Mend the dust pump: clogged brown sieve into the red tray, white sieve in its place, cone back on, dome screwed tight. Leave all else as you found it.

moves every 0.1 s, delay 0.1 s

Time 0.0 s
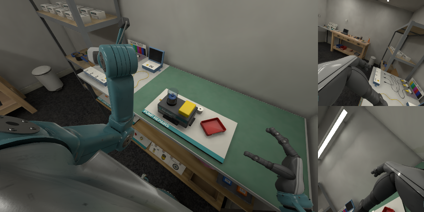C550 R581592282442493581579473554096t515488623i521606624m504606625e547613174 L454556353507549587600499493096t515512623i521394624m504394625e461603295 E530550

hold
R500498500 L500498500
R500493500e499495501 L500494500e507494495
R500487500e497488502 L500487499e510488491
R500481499e497482502 L500481499e510482488
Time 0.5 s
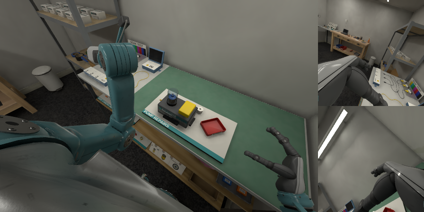C550 R581592282442493581579473554096t515488623i521606624m504606625e547613174 L454555353507549587600499493096t515512623i521394624m504394625e462603295 E530550

R500477499e499479501 L499477499e510477491
R500472500e502479499 L499472500e511474494
R500473501e502479499 L500473500e509474495
R500476500e501479500 L500476500e506476494
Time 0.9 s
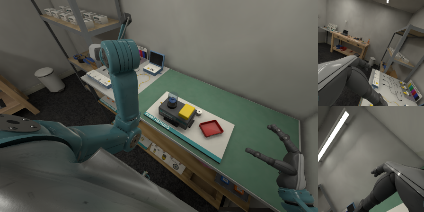C550 R582591285442493581579473554096t515488623i521606624m504606625e548614177 L455554355507549587600499493096t515512623i521394624m504394625e468603295 E530550

R500479500e499479500 L500479500e504478493
R500479500e499479500 L500479500e503478493
R500478500e499479500 L500478500e503478493
R500478500e499479500 L500478500e504477494
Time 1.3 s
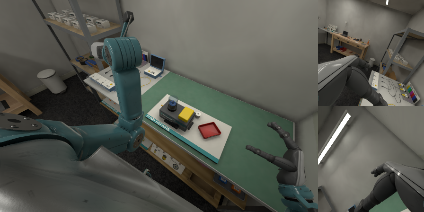C550 R583591287442493581579473554096t515488623i521606624m504606625e550615178 L456554357507549587600499493096t515512623i521394624m504394625e472602294 E530550

R500479500e500479500 L500478500e504477494
R500479500e500479500 L500479500e504478494
R500479500e500479500 L500479500e503478494
R500478500e500479501 L500478501e504478495
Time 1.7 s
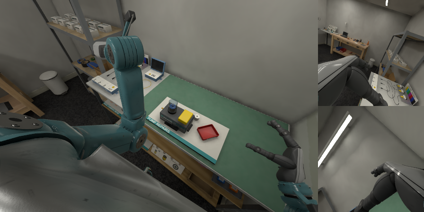C550 R584591288442493581579473554096t515488623i521606624m504606625e550615180 L457554359507549587600499493096t515512623i521394624m504394625e474602293 E530550

R500479500e499479501 L501479501e504478495
R500479500e500479501 L501479500e504478494
R500480500e499479500 L500479500e505478493
R500481500e499479501 L500481500e505479492
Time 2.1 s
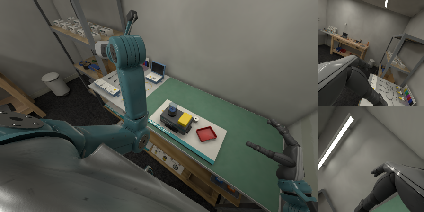C550 R585591289442493581579473554096t515488623i521606624m504606625e551615182 L458554360507549587600499493096t515512623i521394624m504394625e477601293 E530550

R500485500e497479502 L500485500e503482489
R500491500e497485502 L500491500e503487490
Le504494494
hold
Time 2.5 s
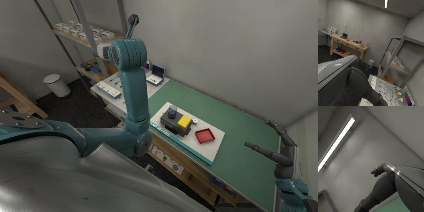C550 R585593290442493581579473554096t515488623i521606624m504606625e550615183 L459556361507549587600499493096t515512623i521394624m504394625e479601290 E530550

hold
hold
R500499500
hold
B502504504
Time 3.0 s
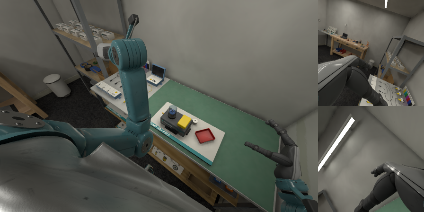C550 R586593290442493581579473554096t515488623i521606624m504606625e550614183 L459556361507549587600499493096t515512623i521394624m504394625e479601289 E530550

B506512512
B510523522
B515534533
B519543542
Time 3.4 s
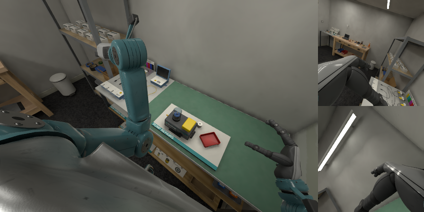C550 R585593290442493581579473554096t515488623i521606624m504606625e550614181 L459556361506549587600500493096t515512623i521394624m504394625e481601288 E529550

B522550549
B524556553
B525559556
B524560557
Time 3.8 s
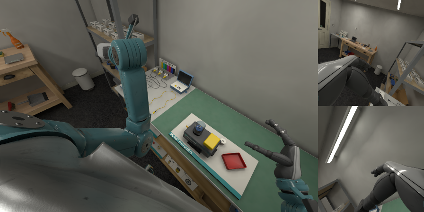C550 R585593290442493581579473554096t515488623i521606624m504606625e551614179 L459556361507549587600500493096t515512623i521394624m504394625e482601287 E530550

B524558556
B523554553
B520548547
L501499499 B517540540
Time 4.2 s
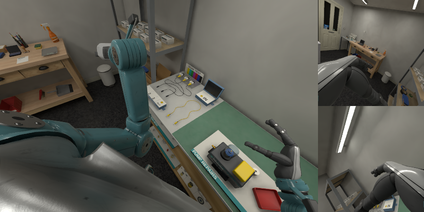C550 R586593290442493581579473554096t515488623i521606624m504606625e551614179 L459556361507549587600499493096t515512623i521394624m504394625e482601287 E530550

B514531531
B510521521
B504510510
hold
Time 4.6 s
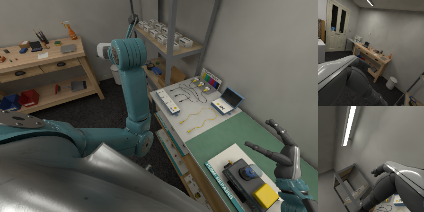C550 R586593290442493581579473554096t515488623i521606624m504606625e551614181 L459556361507549587600499493096t515512623i521394624m504394625e481601288 E530550

hold
hold
hold
R499500502
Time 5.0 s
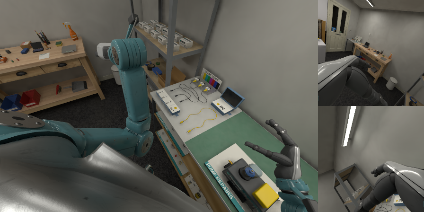C550 R586593290442493581579473554096t515488623i521606624m504606625e550614183 L459556361507549587600499493096t515512623i521394624m504394625e479601290 E530550

hold
hold
hold
hold
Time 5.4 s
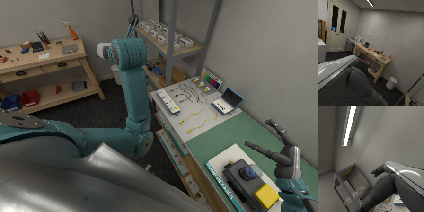C550 R586593290442493581579473554096t515488623i521606624m504606625e550614183 L459556361507549587600499493096t515512623i521394624m504394625e479601289 E530550

E496500
E479500
E449501
E415502
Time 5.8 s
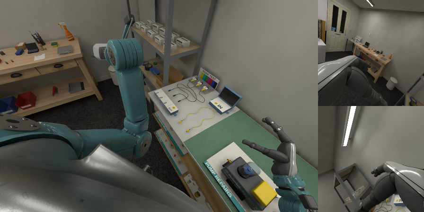C550 R582593294438493578577473558096t515488623i521606624m504606625e552614185 L453556359503549587600499497096t515512623i521394624m504394625e476601288 E527550

E386503
E369503
E365503
E375502
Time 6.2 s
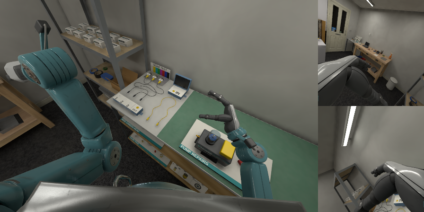C551 R541592325409493541541473587096t515488623i521606624m504606625e565614215 L396556323462549579590499544096t515512623i521394624m504394625e450600271 E499550

E399502
E434501
hold
hold
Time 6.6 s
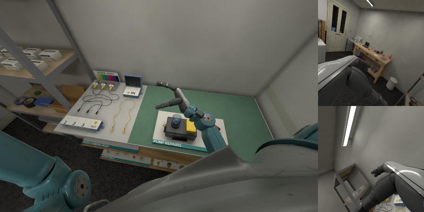C551 R497592334400493501503473596096t515488623i521606624m504606625e563614243 L365556273433549557565499576096t515512623i521394624m504394625e436600248 E476551

hold
hold
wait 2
R504505501497502494500t500501500i500499500m500499500e520496502
R508511502495505487500t500506501i500494501m500493500e537493504
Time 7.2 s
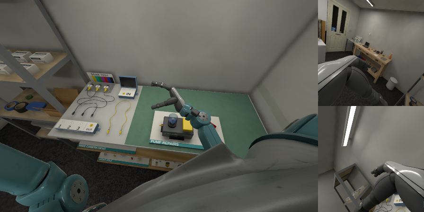C551 R494592334400493498500473596096t515488623i521606624m504606625e563614245 L364556270432549555562499578096t515512623i521394624m504394625e435600246 E474551

R511514502494507482500t500511501i500488501m500488500e538491503
R512515502493508479500t500508501i500493501m500488500e520494498
R513517503491509476500t500506500i500495500m500495500e504498495
R514521504490510474500t500502500i500499500e497501497
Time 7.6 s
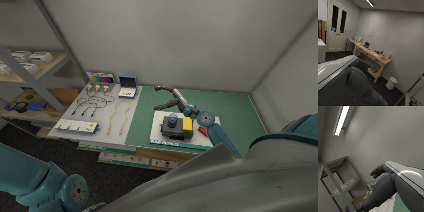C551 R498598335401516506503481598083t515497624i521595626m504596625e575611245 L364555270432549555562499578096t515512623i521394624m504394625e435600246 E474551

R516522506489511473500t500511501i500492501m500498500e498501504
R516522506489511472500t500502500i500498500e497502511
R516522507489511471500t500509501i500495501m500497500e497502519
R515523506490511471500t501516500i500491500m500494500e491504522
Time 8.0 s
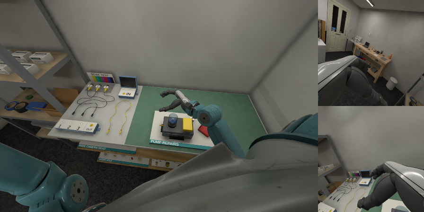C551 R504608337416553514512493599073t515504625i521591626m504593625e574611246 L364555270432549555562499578096t515512623i521394624m504394625e435600246 E474551

R514523506490511472500t500497500i500501500m500499500e484505524
R513523506490511472500i500504499m500501500e479505526
R513524507489511471500
R513526506489511471500t500495499
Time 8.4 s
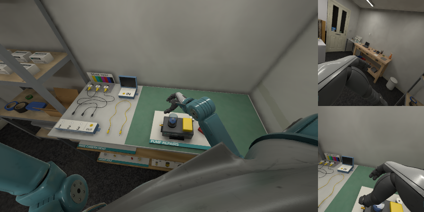C551 R512619340446583515527500596069t515506625i521589626m504591625e569613256 L364556270432549555562499578096t515512623i521394624m504394625e435600246 E474551

R513528506489510472500
R512531506489510473500e486498529
R510530505491508477500e490497525
R508528504494506483500e496497517
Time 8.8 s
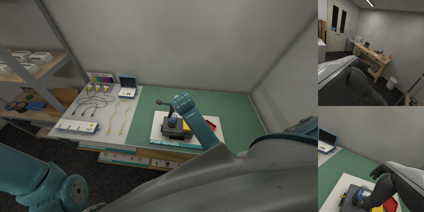C551 R518631342484599505542502591076t515501624i521592625m504592625e561613267 L364556270432549555562499578096t515512623i521394624m504394625e435600246 E474551

R504522502497503491500e500497509
R502514501
R501507500500500499500
hold
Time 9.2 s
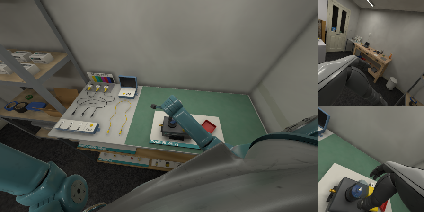C551 R521641343500600500547500588076t515501624i521592625m504592625e560613272 L364556270432549555562499578096t515512623i521394624m504394625e435600246 E474551

hold
R499500500500501501500t500501500m500499500
R500502501500505501500t500503500i500498500
R500505501500511500500t500513501i500492501m500496500
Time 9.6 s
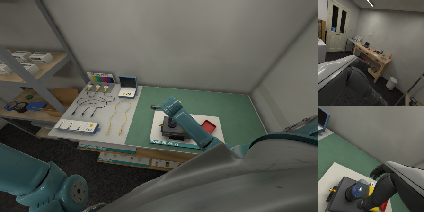C551 R521641343500600500547500588076t515501624i521592625m504592625e560613271 L364556270432549555562499578096t515512623i521394624m504394625e435600246 E474551

R500507502500517500500t500503500i500499500m500499500
R499509502500521500500t500511500i500493500m500495500
R499513503500523500500t500495499i500502499m500499500
R500517502500521500500t500500499i500500499m500497500
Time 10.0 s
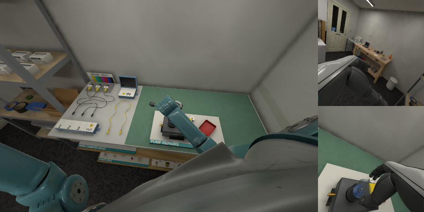C551 R521644344500600500565500576065t515509625i521588626m504589625e553613272 L364556270432549555562499578096t515512623i521394624m504394625e435600246 E474551

R500519501500514500500t500503500i500496500m500495500
R500519501500506500500t500505500
R500515501t500505500i500494500m500495500
R500510500t500504500i500495500m500495500
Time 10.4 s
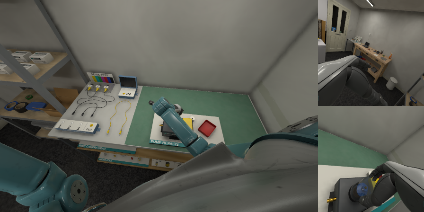C551 R521652344500600500580500560058t515512624i521584625m504584625e546613272 L364556270432549555562499578096t515512623i521394624m504394625e435600246 E474551

Rt500504500i500495500m500495500
Rt500499500i500495500m500495500
Rt499500500i500499500m500499500
Rt500515498i500491499m500496499
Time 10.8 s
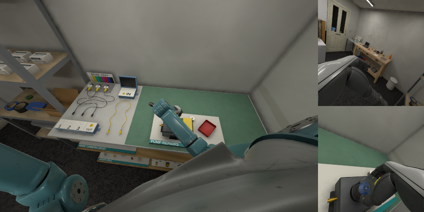C551 R521654344500600500580500560052t515512624i521580625m504579626e546613271 L364556270432549555562499578096t515512623i521394624m504394625e435600246 E474551

Rt502531494i499482497m500491498
Rt503540488i499475494m500487496
Rt503538489
R500500500500492500500t503539488i499473493m501485496e511501500
R499500500500477500500e530501501
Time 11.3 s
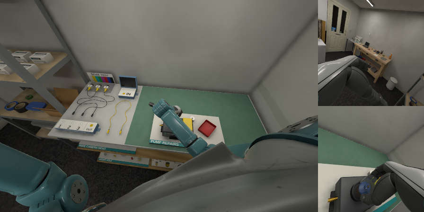C551 R521654344500600500580500560048t516516624i521579625m504579625e546613271 L364556270432549555562499578096t515512623i521394624m504394625e435600246 E474551

R498500500500462500500
R498500500500450500500e559494500
R498500500500443501500
R499500500500441501500
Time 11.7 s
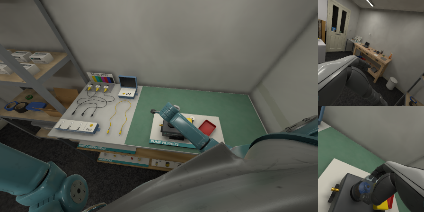C551 R521654344500600500543500590048t516516624i520579625m504579625e563612271 L364556270432549555562499578096t515512623i521394624m504394625e435600246 E474551

R499500499500441501500
R499501499500442501500e557461530
R498501499500443501500
R498501499500446501500
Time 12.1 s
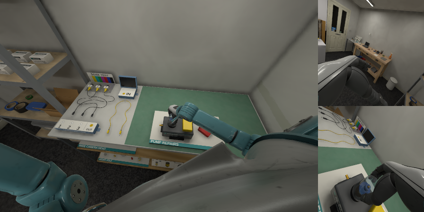C551 R520654344500600500461500592048t514516624i520578625m504579625e589601279 L364556270432549555562499578096t515512623i521394624m504394625e435600246 E474551

R499501499499450501500
R499501499499454501500
R499501500499456501500e495475532
R500501500500456501500
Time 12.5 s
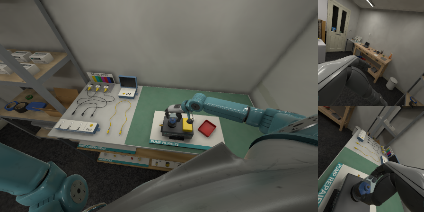C551 R521654343501600500410501543048t514516624i521578625m504578625e598584294 L364555270432549555562499578096t515512623i521394624m504394625e435600246 E474551

R499500500500453501500
R499500500500450501500
R499500500499446501500
R499500500499443500500
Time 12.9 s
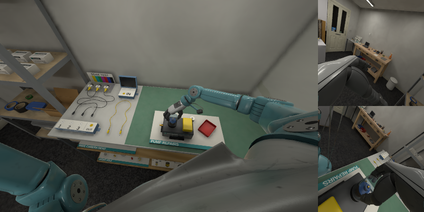C551 R522653344500600500402500479048t515516624i521578625m504578625e590581304 L364555270432549555562499578096t515512623i521394624m504394625e435600246 E474551

R498500500500441500500
R498500500500441500500
R498500500499441500500
R498500500499442499500t502529493i500482497m500490498e447490515
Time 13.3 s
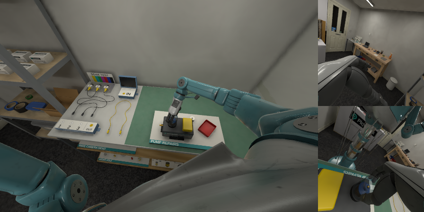C551 R522653344499600501448500415048t516516624i521578625m504578625e570582314 L364555270432549555562499578096t515512623i521394624m504394625e435600246 E474551

R498500500500449499500t500509499i500495500m500497500
R499500500500459499500t500499500i500501500m500501500
R499500499499476499500t500498500i499501500m500501500
Rt500498500i500501500m500502500
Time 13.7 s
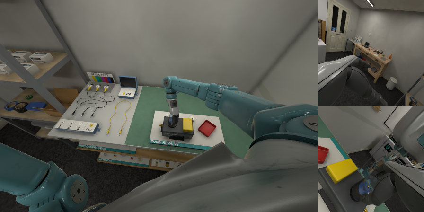C551 R522653344499600500516500401050t516514625i521580625m504579626e554579318 L364556270432549555562499578096t515512623i521394624m504394625e435600246 E474551

R499500500t499499500i500502500m500503500
Rt499494500i500506500m500506500
Rt499493500i500507500
Rt499496500i500504500m500502500
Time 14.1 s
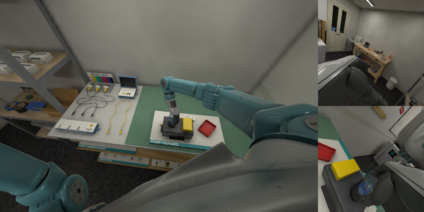C551 R521654344500600499524499403056t516511625i521582625m504583625e552579318 L364556270432549555562499578096t515512623i521394624m504394625e435600246 E474551

R500500500500509500500i500501500
R500500500500525500500t500502500i500498500
R500500499500540500500
R501500499500551500500e541506492
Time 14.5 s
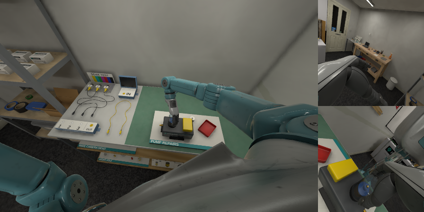C551 R521653344500600500509500400063t515507625i521586625m504585625e554579318 L364556270432549555562499578096t515512623i521394624m504394625e435600246 E474551

R501500499500556500500
R500500499500558500500
R499500499500559500500
R500500499500559501500e554499474
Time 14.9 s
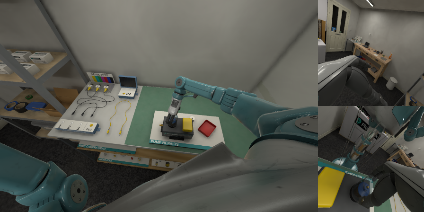C551 R521654344501600500437500422061t515508625i521585625m504585625e573582312 L364555270432549555562499578096t515512623i521394624m504394625e435600246 E474551

R500500500500556501500
R500500500500552501500
R499501499500549500500
R498500499500546500500e523499480
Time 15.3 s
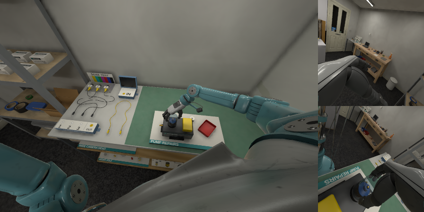C551 R521654344501600499400501491061t515508625i521585625m504585625e591581303 L364556270432549555562499578096t515512623i521394624m504394625e435600246 E474551

R497499498500544501500e514515473
R498500499500545501500e503532463
R499500500500548500500
R500500501500552500500e480543458
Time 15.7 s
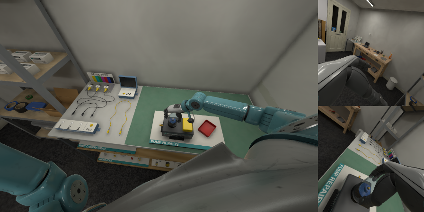C551 R520653343500600499415500552061t515508625i521585625m504585625e597586292 L364556270432549555562499578096t515512623i521394624m504394625e435600246 E474551

R500500502501555500500
R501501502501558499500
R501501501500559499500
R500501500499560499500
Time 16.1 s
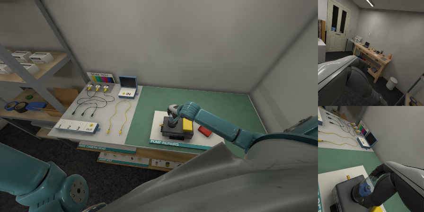C551 R520653344499600500474500597061t515508625i521585625m504585625e585604276 L364556270432549555562499578096t515512623i521394624m504394625e435600246 E474551

R499501500499559499500e431520492
R498500499499557498500t500503500i500496500m500496500e441508508
R498500499499550498500t500504500i500495500m500495500
R498500500500538499500t500504500i500495500m500495500
